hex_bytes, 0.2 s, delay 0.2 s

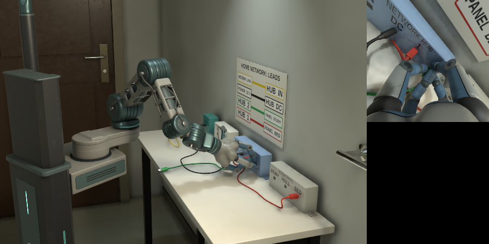R 246 619 1583, 81 52 28, 33 -2 -94, 9, tips 0 -14 156, 20 0 158, 0 14 158, 12 0 137. Base. Camera 666, 0 28 96, 100 0 0

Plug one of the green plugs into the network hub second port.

8178127F7800800800FFF80080D80D8008008008007BF7F7800800800800800800
